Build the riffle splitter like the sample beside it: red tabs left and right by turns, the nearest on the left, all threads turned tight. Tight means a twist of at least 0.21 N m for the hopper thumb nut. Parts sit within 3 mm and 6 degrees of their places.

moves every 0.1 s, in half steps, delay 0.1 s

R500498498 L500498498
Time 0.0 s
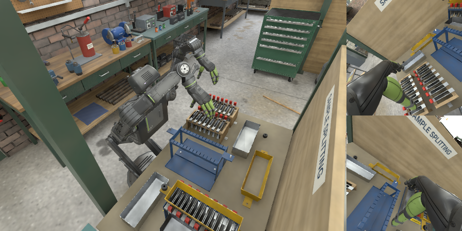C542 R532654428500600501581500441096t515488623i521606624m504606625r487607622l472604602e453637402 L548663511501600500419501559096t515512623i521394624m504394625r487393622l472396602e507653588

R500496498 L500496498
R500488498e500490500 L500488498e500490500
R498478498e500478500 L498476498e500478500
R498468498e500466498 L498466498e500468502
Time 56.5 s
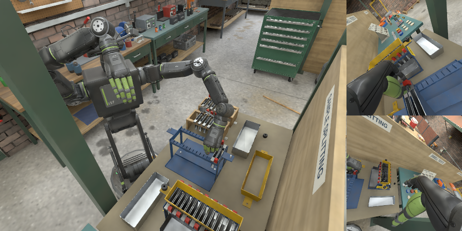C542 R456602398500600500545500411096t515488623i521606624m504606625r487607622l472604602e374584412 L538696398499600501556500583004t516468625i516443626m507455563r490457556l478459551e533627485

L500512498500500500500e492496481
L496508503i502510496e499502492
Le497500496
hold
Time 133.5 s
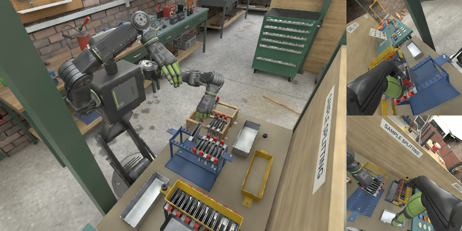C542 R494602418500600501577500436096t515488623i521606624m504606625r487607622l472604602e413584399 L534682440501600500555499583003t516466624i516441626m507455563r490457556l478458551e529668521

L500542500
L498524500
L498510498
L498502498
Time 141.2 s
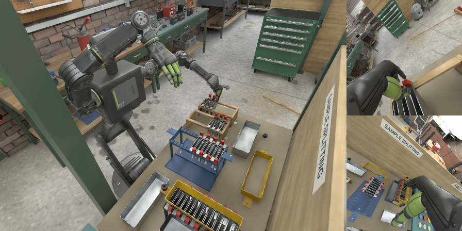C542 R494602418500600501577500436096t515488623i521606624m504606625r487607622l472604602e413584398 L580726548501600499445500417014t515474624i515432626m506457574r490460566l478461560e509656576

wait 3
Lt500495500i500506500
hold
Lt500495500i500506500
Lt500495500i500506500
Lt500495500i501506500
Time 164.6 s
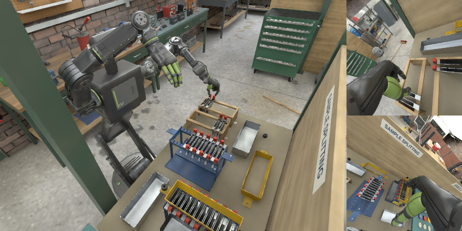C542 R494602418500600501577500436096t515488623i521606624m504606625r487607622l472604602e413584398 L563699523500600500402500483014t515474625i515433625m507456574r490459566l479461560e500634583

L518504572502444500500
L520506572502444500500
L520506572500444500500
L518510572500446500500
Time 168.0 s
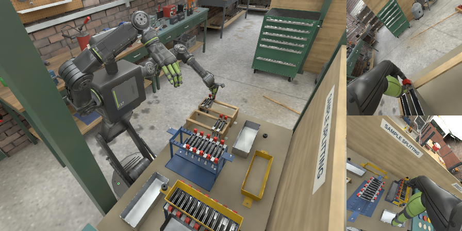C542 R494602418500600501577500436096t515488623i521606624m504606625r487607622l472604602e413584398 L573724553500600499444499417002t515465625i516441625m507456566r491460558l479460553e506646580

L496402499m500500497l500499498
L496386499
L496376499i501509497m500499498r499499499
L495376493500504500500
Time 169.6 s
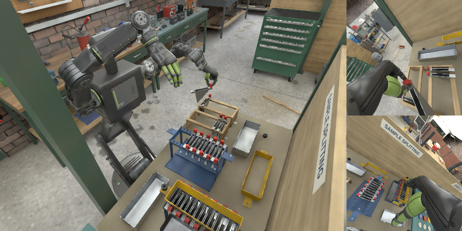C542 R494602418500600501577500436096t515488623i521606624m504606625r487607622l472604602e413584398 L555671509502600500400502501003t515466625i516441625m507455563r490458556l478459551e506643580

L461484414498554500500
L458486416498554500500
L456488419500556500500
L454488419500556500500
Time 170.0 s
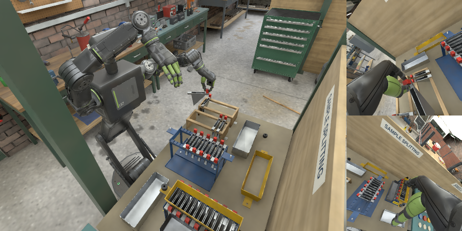C542 R494602418500600501577500436096t515488623i521606624m504606625r487607622l472604602e413584398 L546668490502600499409502542003t515466625i516441625m507455563r490458556l478459551e516656569

L455490421500556502500
L453492423500554502500
L451492424498554500500
L449494424498556500500
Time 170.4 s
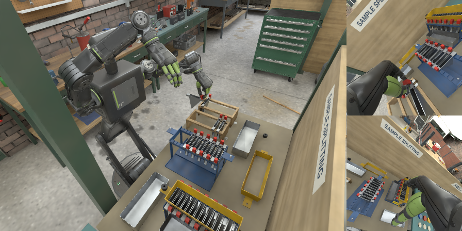C542 R494602418500600501577500436096t515488623i521606624m504606625r487607622l472604602e413584399 L537667472501600499434501576003t515466625i516441625m507455563r490458556l478459551e523663554

L447494426500556500500
L445496427500554500500
L445496427498554500500
L444498429498556500500
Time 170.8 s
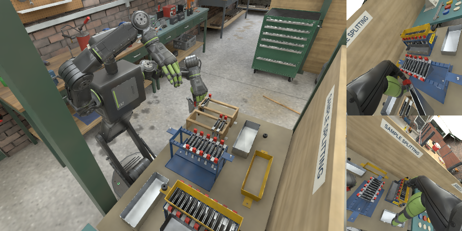C542 R494602418500600501577500436096t515488623i521606624m504606625r487607622l472604602e413584399 L526666456501600499472501596003t515466625i516441625m507455563r490458556l478459551e528667538

L444498429500556500500
L446496429500554500500
L446496429500554500500
L444500429500554500500
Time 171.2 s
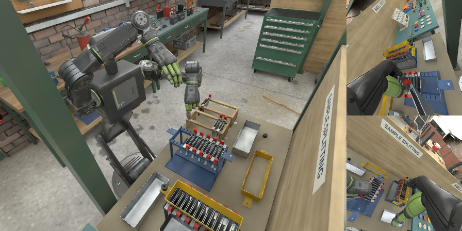C542 R494602418500600501577500436096t515488623i521606624m504606625r487607622l472604602e413584399 L515666440501600499514501599003t515466625i516441625m507455563r490458556l478459551e529668521

L444504429500556500500
L454528438500548500500
L469570453500534500500
L483596473498520500500
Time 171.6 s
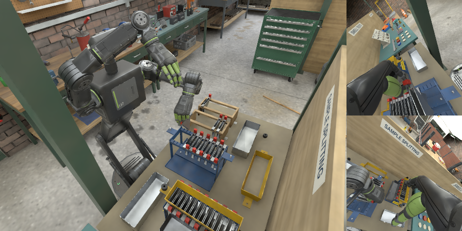C542 R494602418500600501577500436096t515488623i521606624m504606625r487607622l472604602e413584399 L504671425500600499550500587003t515466625i516441625m507455563r490458556l478459551e527669503

L496596489
L502578498
L500556502
L498536500
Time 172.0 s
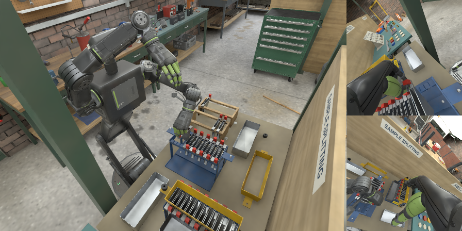C542 R494602418500600501577500436096t515488623i521606624m504606625r487607622l472604602e413584399 L504691422500600499555501584003t515466625i516441625m507455563r490458556l478459551e523680505

L498518498
L500506500t502488496i501508498r500499500l500499500
L498500500
hold
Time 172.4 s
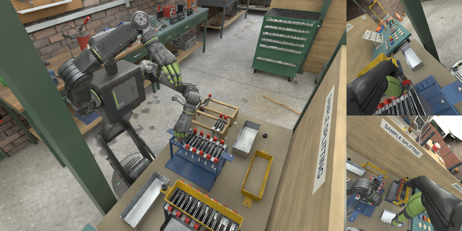C542 R494602418500600501577500436096t515488623i521606624m504606625r487607622l472604602e413584399 L504695422500600498555501584003t515466625i516441625m507455563r490458556l478458551e522683507

hold
hold
hold
hold
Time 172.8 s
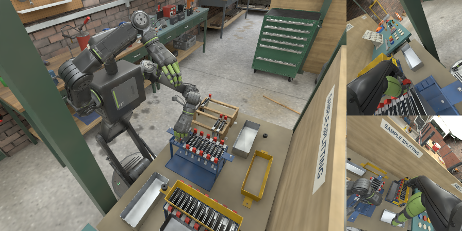C542 R494602418500600501577500436096t515488623i521606624m504606625r487607622l472604602e413584399 L504695422500600498555501584002t516465624i516440626m507455562r490457556l478458551e522683507

L498498502
hold
hold
hold
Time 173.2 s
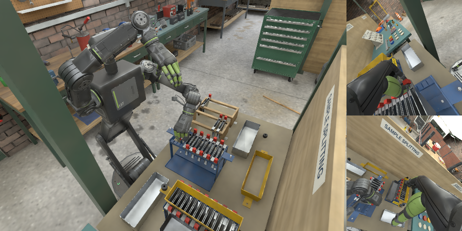C542 R494602418500600501577500436096t515488623i521606624m504606625r487607622l472604602e413584399 L504695423500600498555501584002t516465624i516440626m507455562r490457556l478458551e522683507

L506504497502506502500
L511512494505508505500
L507514497
L502512500502502502500
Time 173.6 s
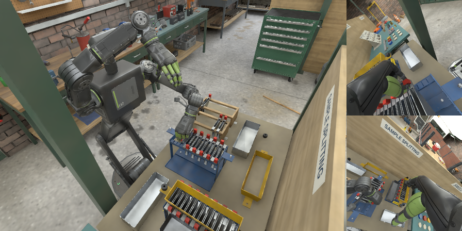C542 R494602418500600501577500436096t515488623i521606624m504606625r487607622l472604602e413584399 L506697422497600501558501582002t516465624i516440626m507455562r490457556l478458551e522683506

L498508500i502510497
L496500501
L498496500500500498500
L498496500
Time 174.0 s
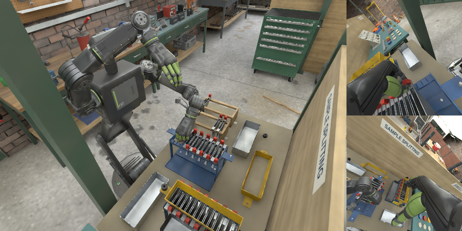C542 R494602418500600501577500436096t515488623i521606624m504606625r487607622l472604602e413584399 L506699422497600501558501581002t516465624i516440626m507455562r490457556l478458551e521684506

L498498500
hold
hold
hold
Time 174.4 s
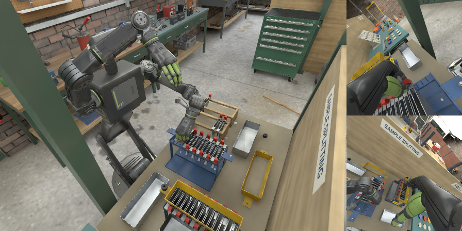C542 R494602418500600501577500436096t515488623i521606624m504606625r487607622l472604602e413584399 L506699422498600501558501581002t516465624i516440626m507455562r490457556l478458551e521684506

L498500500500498502500
L498504498500496502500
L498506498
L496508501
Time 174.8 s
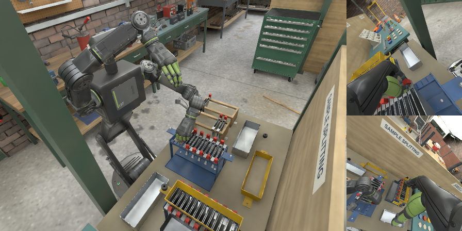C542 R494602418500600501577500436096t515488623i521606624m504606625r487607622l472604602e413584399 L506700422496600501557501582002t516465624i516440626m507455562r490457556l478458551e521684506

L496510501502500500500
L498514500t500489497
L498520500500500500500
L498522500
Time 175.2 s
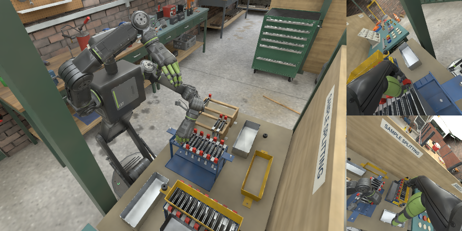C542 R494602418500600501577500436096t515488623i521606624m504606625r487607622l472604602e413584399 L506703422496600502557501582002t516465625i516440626m507455562r490457556l478458551e521686507

L498518500
L498510500
hold
hold
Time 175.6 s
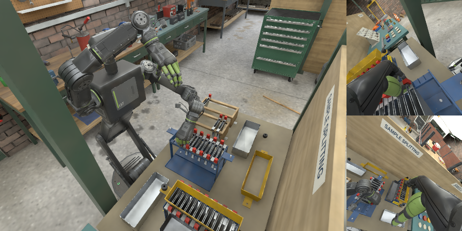C542 R494602418500600501577500436096t515488623i521606624m504606625r487607622l472604602e413584399 L506707422496600502557501582002t516464624i516440626m507455562r490457556l478458551e520687508

hold
Lt500495498i500506498
Lt501500500i500501500
Lt500502500i500498500
L496494501t500504500i500496500
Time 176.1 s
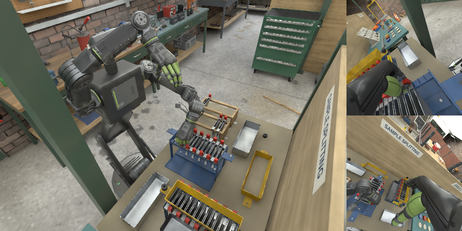C542 R494602418500600501577500436096t515488623i521606624m504606625r487607622l472604602e413584399 L506707422496600502557501582003t515465624i515439626m507455562r490457556l478458551e520687508

L496470501t500509500i500492500m500500502r500501502l500501501
L501446506i500493500m500503504r500502504l501502505
L521438527i500497500m499500506r500501503l500501503
L544448551t499502500i499500499m499500506r500501506l501501506
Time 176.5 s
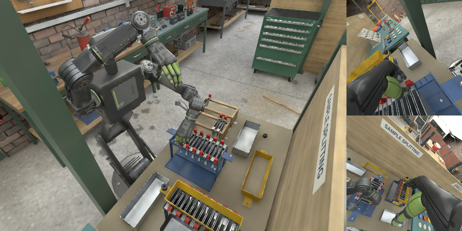C542 R494602418500600501577500436096t515488623i521606624m504606625r487607622l472604602e413584399 L506701422496600501557501582013t516472625i516432626m507456564r490458558l478459552e521685507

L567472573m499500506l500501504
L580496587500500498500m500500502r500501505
L585508592m500500502l500501502
L582510590500500498500m500500502r500500502
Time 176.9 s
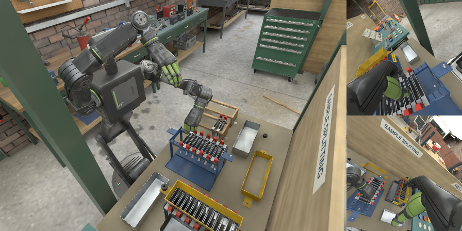C542 R494602418500600501577500436096t515488623i521606624m504606625r487607622l472604602e413584399 L520695437497600501556501583015t515474625i515432625m506457571r490459564l478461558e525681519

L582510590m500500503l501500501
L582508590500500498500r500500501
L582508588m500500502
L582508588500498498500
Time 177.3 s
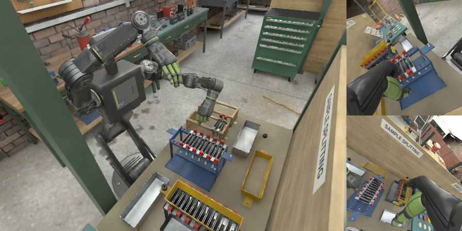C542 R494602419500600501577500436096t515488623i521606624m504606625r487607622l472604602e413584399 L539697457498600500556501583015t515474625i515432625m506457573r490460566l479461559e524678535

L582510590
L582508590
L582508590502500498500
L582512588501500496500
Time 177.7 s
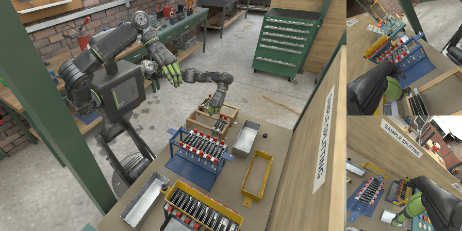C542 R494602419500600501577500436096t515488623i521606624m504606625r487607622l472604602e413584399 L558700477498600499556501583015t515474625i515432625m506457574r490460566l479461559e524674544

L572536578499500496500
L559560564
L534580538
L511586514
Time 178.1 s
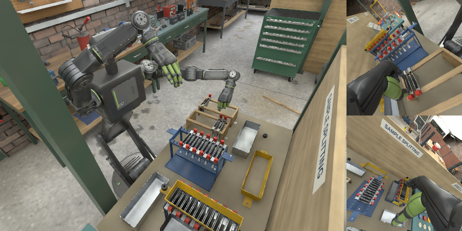C542 R494602418500600501577500436096t515488623i521606624m504606625r487607622l472604602e413584398 L574708495500600499555501583015t515474625i515432625m506457574r490460566l479461559e525672544

L498574500
L496550499
L496528499
L498512498
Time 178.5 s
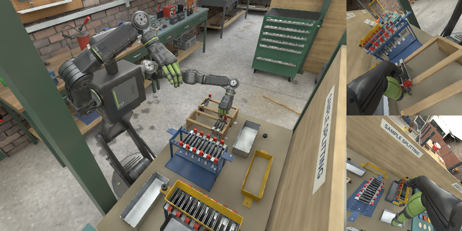C542 R494602418500600501577500436096t515488623i521606624m504606625r487607622l472604602e413584398 L576724497500600499556501583015t515474625i515432625m506457574r490460566l479461559e524676541

L498504500
hold
hold
L496496499
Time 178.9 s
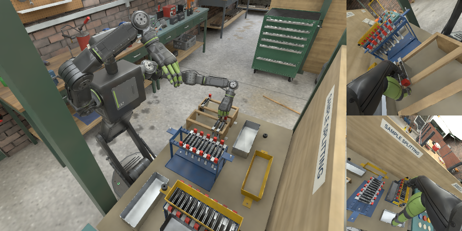C542 R494602418500600501577500436096t515488623i521606624m504606625r487607622l472604602e413584398 L576726497500600499556500583015t515474625i515432625m506457574r490460566l479461559e524677540

Lt500494500i500504500
hold
Lt500494500i500504500
Lt500495500i500505500
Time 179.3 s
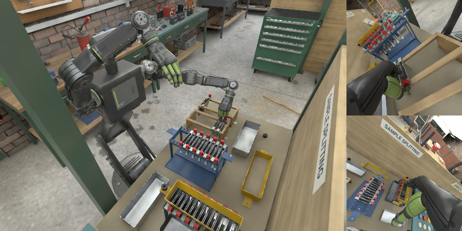C542 R494602418500600501577500436096t515488623i521606624m504606625r487607622l472604602e413584398 L576726496500600499556500583009t515469625i515435625m506457574r490460566l479461559e524677541

Lt500495500
Lt500495500i500505500
Lt500500499i500505500
Lt500497499i500502499
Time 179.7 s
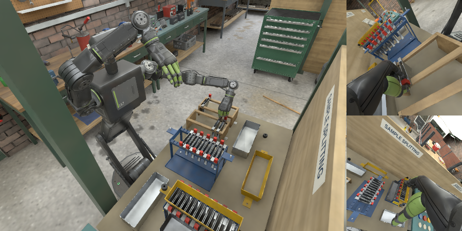C542 R494602418500600501577500436096t515488623i521606624m504606625r487607622l472604602e413584398 L576726496500600499556500583003t515465625i515439626m506457574r490460566l479461559e524677541

Lt501493498i501506498m500500498r500500499l500500499
Lt501487497i501509497m500500497r500500497l500500497
Ll501500497
Li502510497m500500497r500500497
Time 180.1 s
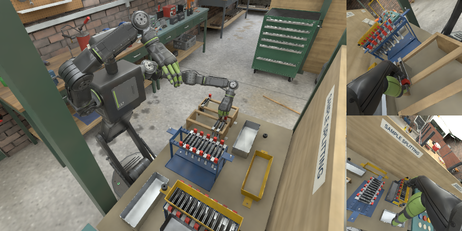C542 R494602418500600501577500436096t515488623i521606624m504606625r487607622l472604602e413584398 L576726496500600499556500583001t515464624i516440625m506457572r490460564l479461558e524677541

Lm500500497r500500497l501499498
Lm500500497l500500498
Lm500500497r500500497l500500498
L496492501m500500497r500500497l500500498
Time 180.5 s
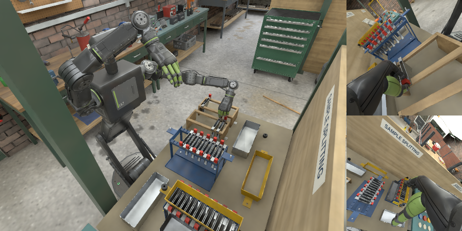C542 R494602418500600501577500436096t515488623i521606624m504606625r487607622l472604602e413584398 L576726496500600499556500583001t515464625i516440626m506456569r490460561l479460555e524677541

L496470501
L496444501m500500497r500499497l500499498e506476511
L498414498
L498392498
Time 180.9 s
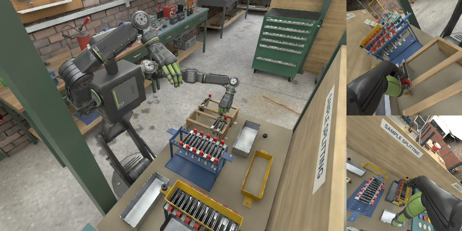C542 R494602418500600501577500436096t515488623i521606624m504606625r487607622l472604602e413584398 L576718497500600500556500583001t514463624i516439626m506456566r490459558l479460553e524675542

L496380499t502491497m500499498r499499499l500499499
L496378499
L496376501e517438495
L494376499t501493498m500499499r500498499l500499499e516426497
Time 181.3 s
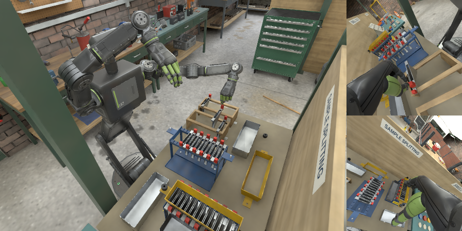C542 R494602418500600501577500436096t515488623i521606624m504606625r487607622l472604602e413584398 L576693496501600499556500583000t516458623i517446624m506455563r490458557l478459552e527666543

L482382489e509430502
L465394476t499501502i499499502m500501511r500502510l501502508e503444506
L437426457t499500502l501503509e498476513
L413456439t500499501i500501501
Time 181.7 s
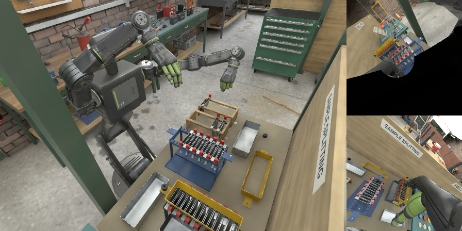C542 R494602418500600501577500436096t515488623i521606624m504606625r487607622l472604602e413584399 L571669493501600499556500583000t515459624i517445625m507456568r490459561l479460555e529651544

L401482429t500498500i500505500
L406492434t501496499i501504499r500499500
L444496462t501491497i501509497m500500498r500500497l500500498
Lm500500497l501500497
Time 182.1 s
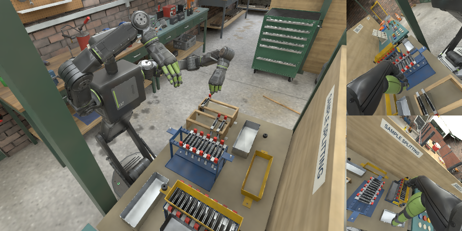C542 R494602418500600501577500436096t515488623i521606624m504606625r487607622l472604602e413584398 L552665479501600500556499583000t515459625i516447626m506456574r490460566l479461560e528653547

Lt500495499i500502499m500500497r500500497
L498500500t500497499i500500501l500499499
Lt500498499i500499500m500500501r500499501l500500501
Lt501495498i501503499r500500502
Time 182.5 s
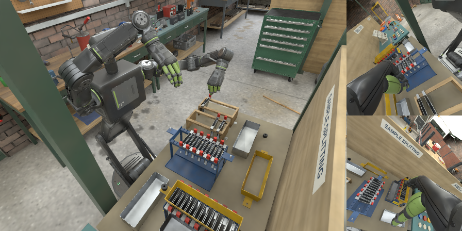C542 R494602419500600501577500436096t515488623i521606624m504606625r487607622l472604602e413584399 L551665479500600499556500583000t515459625i516448626m507456571r490460563l479461557e528654547

Lt501494498i501506498m500501500r500499500l501500500
L498500500m500500499r500500499l500500499
L508518511t500500499i500501499r500500499
L521538523500498500500t500509500i499491501m500500502r500500501l500500501
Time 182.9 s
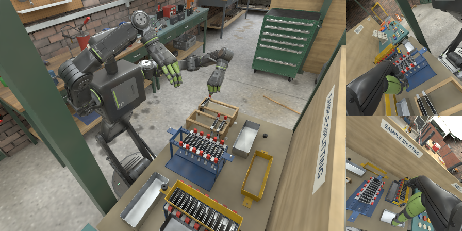C542 R494602418500600501577500436096t515488623i521606624m504606625r487607622l472604602e413584398 L552666479500600499556500583000t515459624i517448626m507457571r490459563l479461557e528654547

L531558533500496500500t500515500i498485500m500500503r500500502l500500502
L538572542500496500500t500514500r500500502
L545582546500496500500r500500502
L547586546500496498500
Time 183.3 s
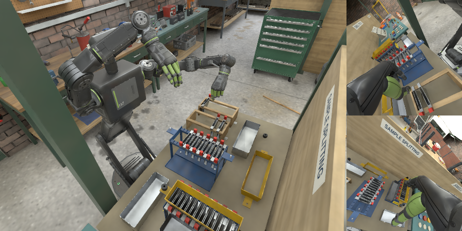C542 R494602419500600501577500436096t515488623i521606624m504606625r487607622l472604602e413584398 L560680487500600499554501584012t515472624i515434626m507456574r490460565l478461559e525657552

L545590544502496498500
L541594543502496498500i500499500
L531600533
L520602521500498500500e497524493
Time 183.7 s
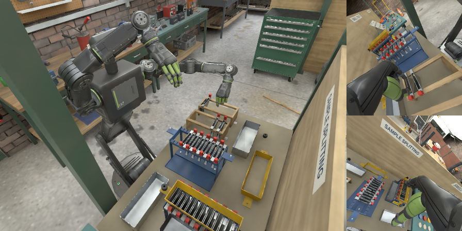C542 R494602418500600501577500436096t515488623i521606624m504606625r487607622l472604602e413584398 L570701497500600500551500586015t515474624i515433626m507456574r490459566l478461559e523662554

L508594509
L501580504
L496558501
L496538499
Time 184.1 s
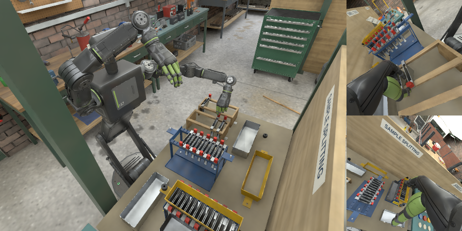C542 R494602418500600501577500436096t515488623i521606624m504606625r487607622l472604602e413584398 L572721499500600499551501586015t515474624i515432626m507456574r490459566l478461559e523668552

L498520498
L496510499
hold
hold
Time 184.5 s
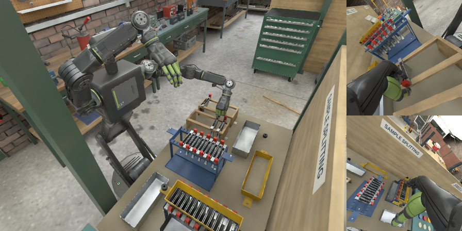C542 R494602418500600501577500436096t515488623i521606624m504606625r487607622l472604602e413584398 L572726499500600500550500586015t515474624i515432626m507456574r490459566l478461559e522670551

L498496500
hold
Lt500495500i500505500
hold
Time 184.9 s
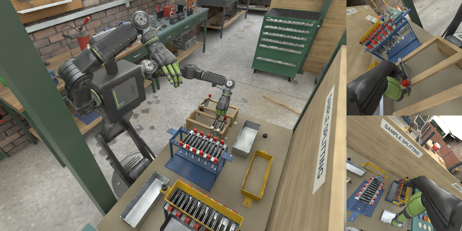C542 R494602418500600501577500436096t515488623i521606624m504606625r487607622l472604602e413584398 L572726499500600499550500586015t515474624i515432626m507456574r490459566l478461559e522670551

Li500506500
Lt500496500i500506500
Lt500497500i501506500
Lt500496500i501506500
